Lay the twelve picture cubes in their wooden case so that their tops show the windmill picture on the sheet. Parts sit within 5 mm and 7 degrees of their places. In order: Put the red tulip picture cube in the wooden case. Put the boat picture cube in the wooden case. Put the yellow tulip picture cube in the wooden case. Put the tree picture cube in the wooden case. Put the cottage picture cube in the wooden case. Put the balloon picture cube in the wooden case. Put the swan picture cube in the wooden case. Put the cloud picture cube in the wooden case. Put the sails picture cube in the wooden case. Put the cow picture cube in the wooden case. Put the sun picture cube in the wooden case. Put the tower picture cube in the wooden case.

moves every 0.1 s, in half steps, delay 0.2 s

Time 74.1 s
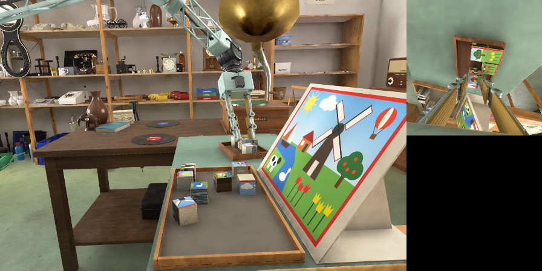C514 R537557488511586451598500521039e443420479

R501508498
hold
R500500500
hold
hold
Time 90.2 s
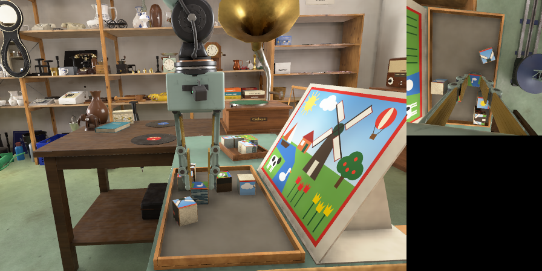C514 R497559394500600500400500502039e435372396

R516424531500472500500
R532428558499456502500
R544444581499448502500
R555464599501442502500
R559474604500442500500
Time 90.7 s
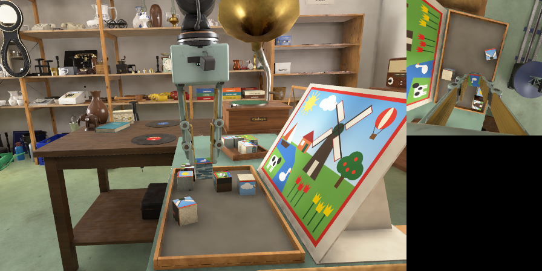C514 R501542403501600500402501479039e428364404

R559482606502444499500
R560488608503444497500
R559494606503446497500
R559496606503446497500
R559500606503448497500
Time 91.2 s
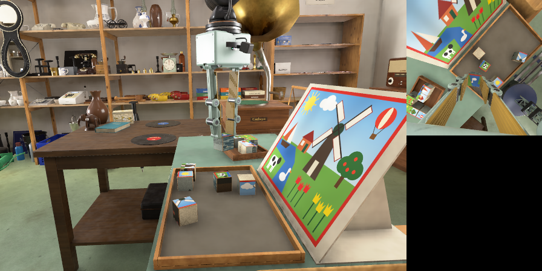C514 R517536431500600499427499432039e433371420

R557506607503448497500
R557510605503450497500
R555512599503452497500
R554514595503454497500
R551518590503456495500
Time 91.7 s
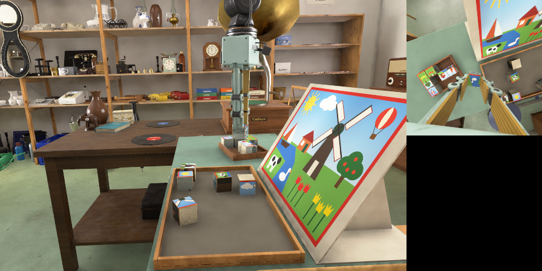C514 R532536459499600499466499406039e440384436

R548524587503456495500
R546528581503456497500
R539532568503462497500
R530532552503470497500
R519524534503478497500
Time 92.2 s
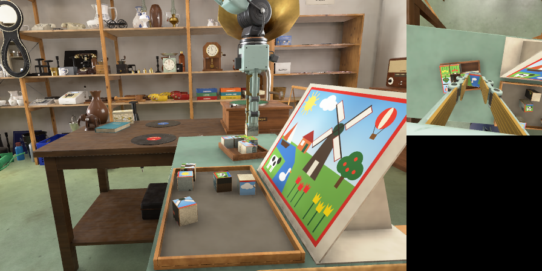C514 R545541482499600499507499400039e448402449

R511518520501486498500
R506510507502492499500
R502504501
hold
hold
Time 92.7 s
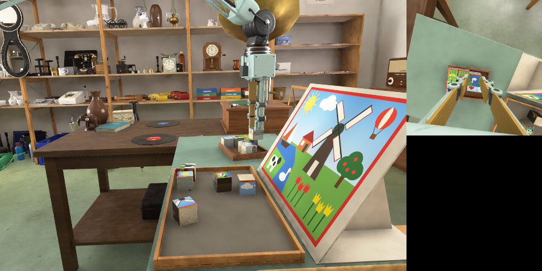C514 R549546489500600500523500403039e450408452

hold
hold
R500502500499500498500
R500504500499502498500
R498508501499502498500
R500510500
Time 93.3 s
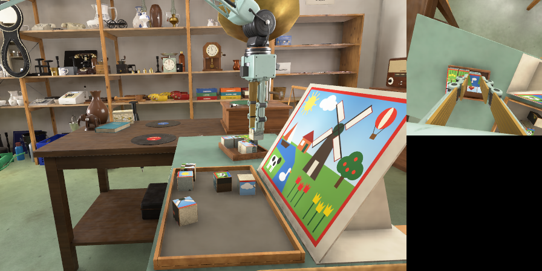C514 R548546488500600500522500403039e450407452

R500512500
R500510500
R500510500
R499510502
R497512503
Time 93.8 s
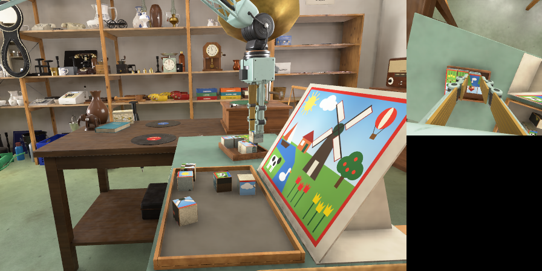C514 R548549488501600500522500402039e450408452

R496512501
R498512501
R498512501
R498512501
R500510500
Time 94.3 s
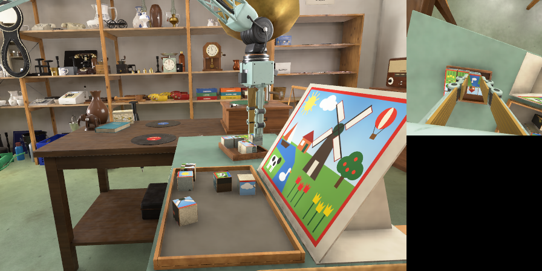C514 R548552489501600500522500402039e451410452

R500510500
R500512500
R502512501
R502510501
R500506500
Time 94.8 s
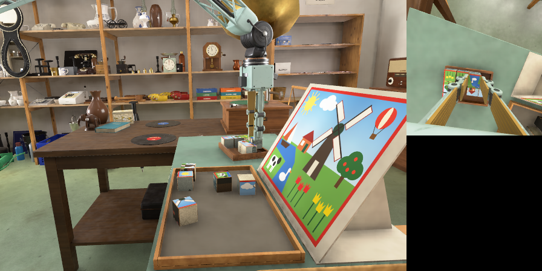C514 R548555489501600500522500402039e452412453

R500502500
hold
hold
R502500499500500500510
R502500499500500500508
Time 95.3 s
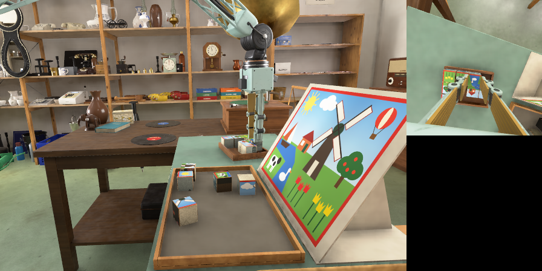C514 R548557489501600500522500402039e452412453

hold
hold
hold
R495492491502508501500
R491482473507520504500
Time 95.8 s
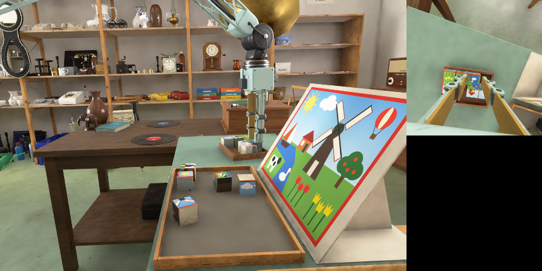C514 R548557489501600500522500402047e452412453

R482474441513534511500
R471474408520548520500
R466478387521556525500
R464480379521560525500
R463486375522560527500
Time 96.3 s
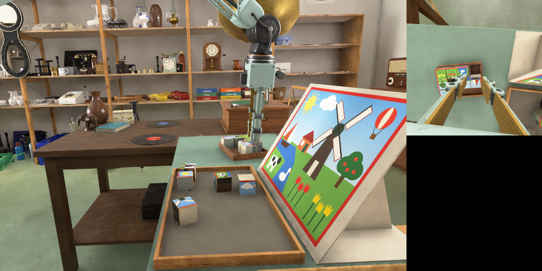C514 R542551471492599513487512402047e453403436

R462488372522560529500
R465492371522560529500
R470496371522562529500
R474496370522562529500
R475500368524562529500
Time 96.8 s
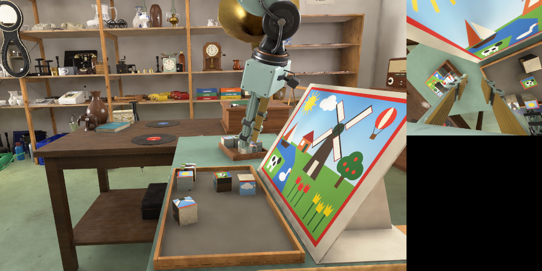C514 R533548438485591538433519428047e454397404

R478504369526562528500
R479510373527564530500
R483514391524556527500
R486516415520546522500
R490514447515532517500
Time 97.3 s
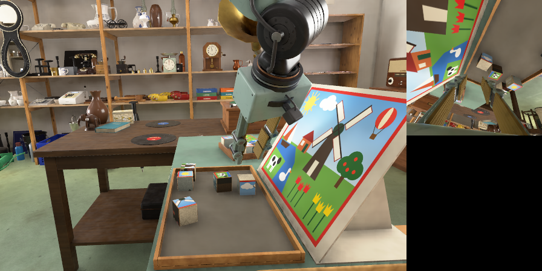C514 R527550405494577564402508481047e452400369

R492512469509518512500
R496506486505508505500
hold
R500502500
R501502502498500501500
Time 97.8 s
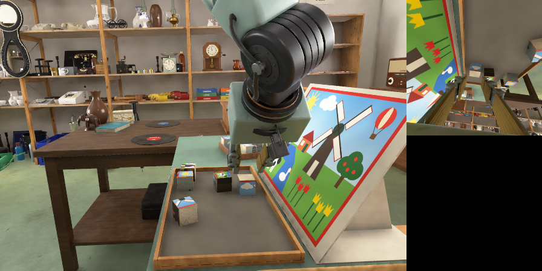C514 R526552397499570571400500499047e451404359

hold
R500500500
hold
hold
R500502500500500500507
R500508500
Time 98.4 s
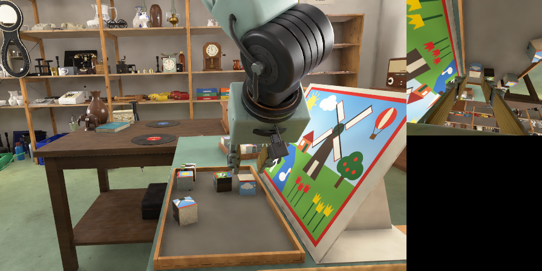C514 R526552397499571571400500499047e451404359

R500518500500498500500
R500534500
R500544500
R500536500
R500520500
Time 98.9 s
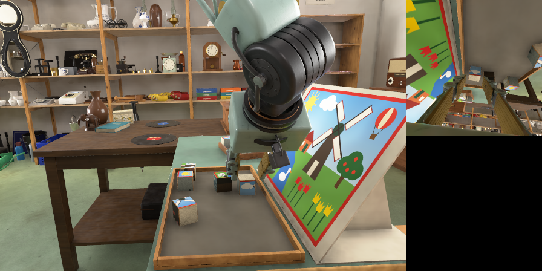C514 R526559397498571571400500498054e454409359

R500510500
hold
hold
hold
R500500500498500501460
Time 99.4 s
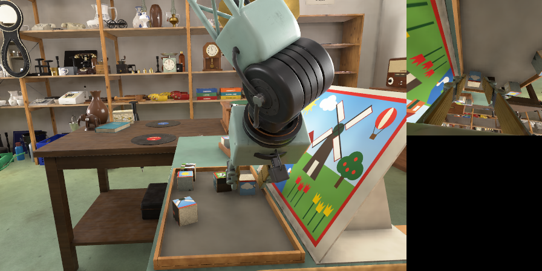C514 R526562397498570571400500498054e455411358

R500500500500500500460
R500500500500500500460
hold
R500500500500500500460
R500500500500500500490
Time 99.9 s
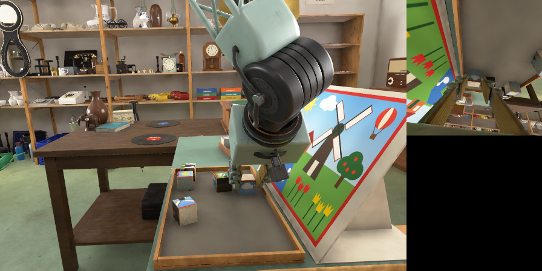C514 R526562397498571571400500498039e455411358

R498488501498500499490
R499468502497498497490
R498452517487492491500
R500450539472480479500
R497452565459468470500
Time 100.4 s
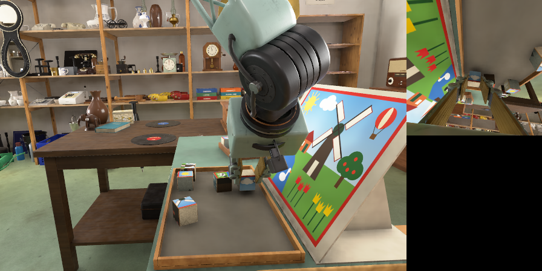C514 R526556398500573568400504496039e452404361

R497458582453462465500
R496466594453460463500
R496470600455458462500
R494474603457454462500
R495480605461452463500
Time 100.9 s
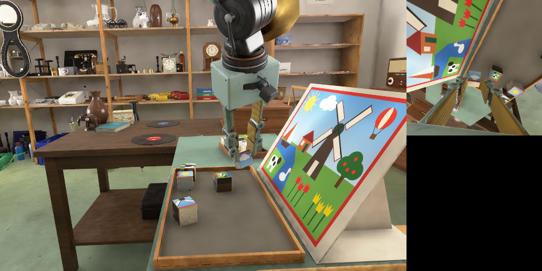C514 R525546419509592539413527458039e441379392

R495486607463452462500
R493488607465452462500
R492492602467454461500
R491496591471458462500
R493502574476466465500
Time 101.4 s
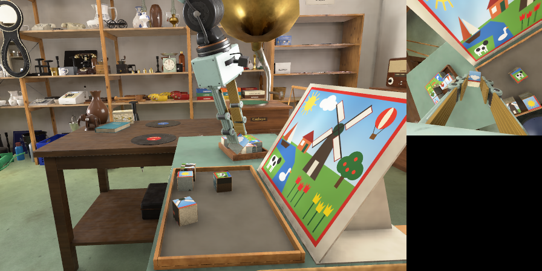C514 R523542447531594516452530417039e429367421

R494504555480476470500
R496502555482476472500
R493506568478466473500
R495512582475460469500
R495518582475460469500
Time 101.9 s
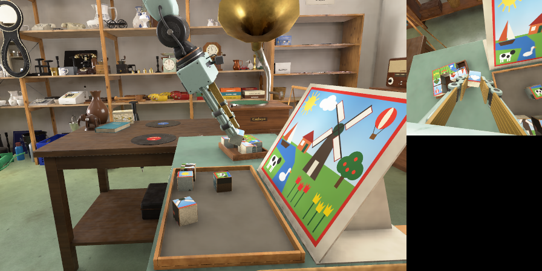C514 R522543465553584510487520403039e425367438

R494520572480464470500
R494518555486470477500
R498516538491478482500
R499514519495486489500
R500510508498492494500
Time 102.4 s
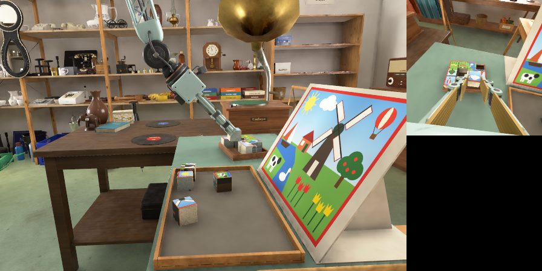C514 R521547482568572514518501402039e426375453

R501504502
hold
hold
hold
hold
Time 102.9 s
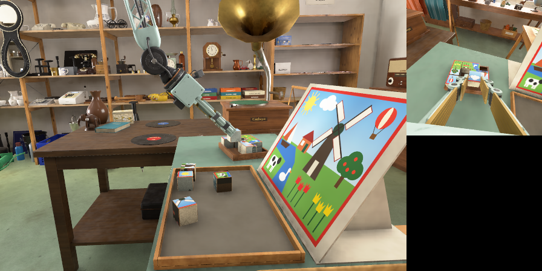C514 R521548483569570516522500402039e428377454

hold
R502502499
R501506498501500502500
R501510498
R500512500
R501512502
R500512500
R500512500
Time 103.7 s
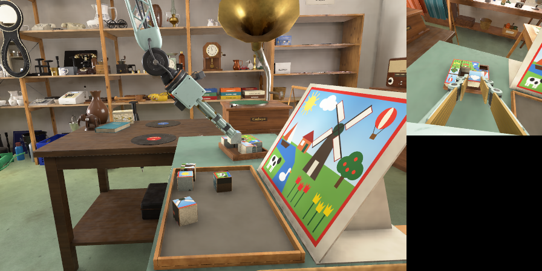C514 R521551483569571516522501402039e429379454

R500512500
R502512501
R502510499
R502510499
R500510500
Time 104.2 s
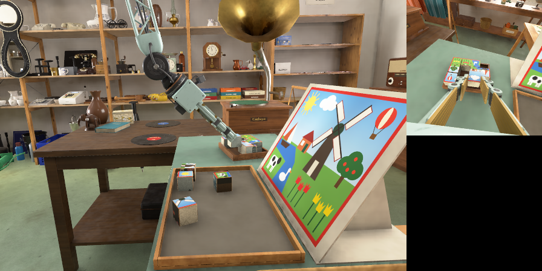C514 R521554483569571516522501402039e431381455

R500512500
R500512500
R500512500
R498512501
R498512501
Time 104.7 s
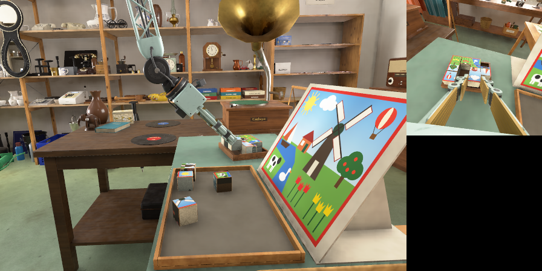C514 R521557483569571516522501402039e433384455

R498510499
R498510499
R498508501
R500508500
hold
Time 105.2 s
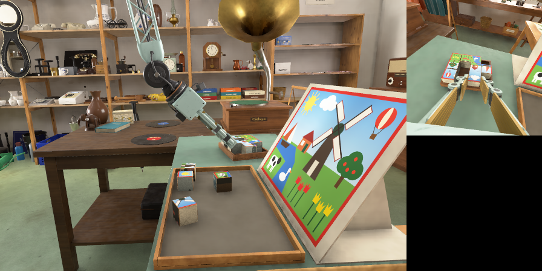C514 R521560483569571516522501402039e434386456

hold
R500502500498500501515
hold
hold
hold
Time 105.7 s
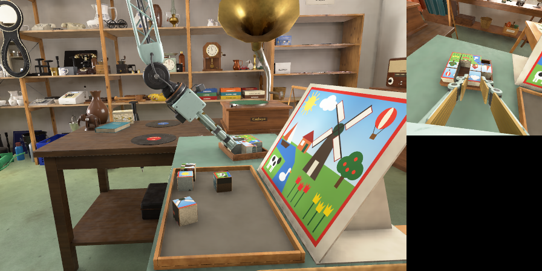C514 R521560483569571516522500402039e434387457

hold
hold
R500498500
R499484498
R496462493501498502500
R488456462501494504500
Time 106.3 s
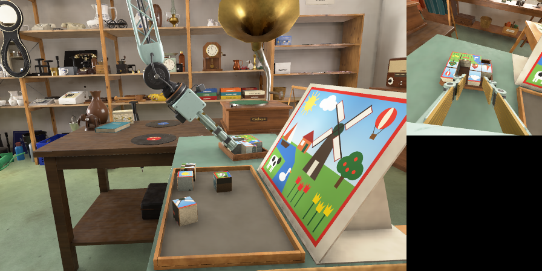C514 R521560483569571515522500402054e434386456

R477464423500490506500
R472478394498488509500
R467482385499490511500
R466486381499492513500
R464490379499494513500
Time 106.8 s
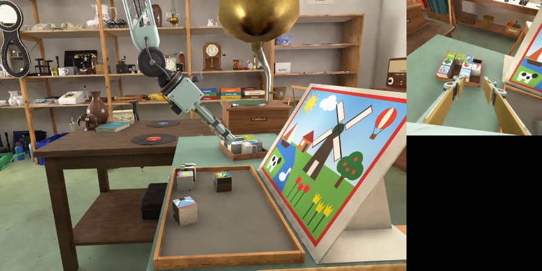C514 R516551466565574519528500404054e431374437

R464492379499494511500
R464494379497494511500
R464496381497496511500
R466496381497498511500
R466500379496498509500
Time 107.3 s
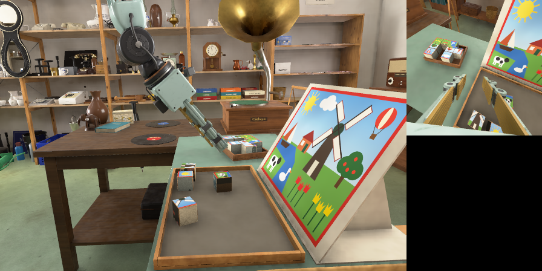C514 R506548434557579522534501406054e429366410

R464500381496498509500
R464502381496498509500
R464504381496498509500
R464506381496496509500
R464508381494496510500
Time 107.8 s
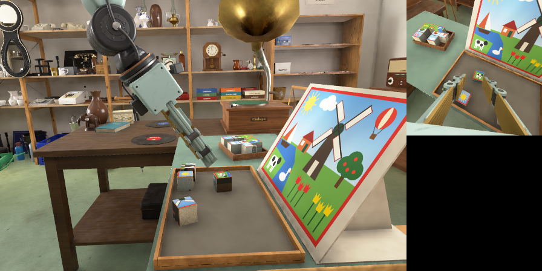C514 R497548403550584522537502407054e425363385

R468512397492496508500
R475514415493494506500
R485512442493496506500
R491510465495498505500
R496506486
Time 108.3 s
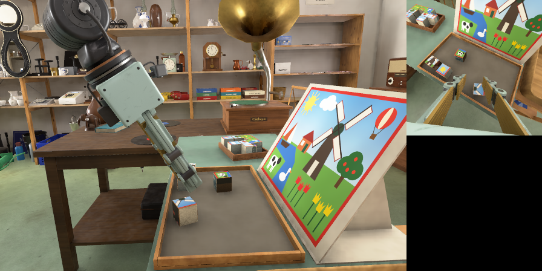C514 R488551376544587521542501409054e422363366

hold
R500500500498500501500
hold
hold
R501510502
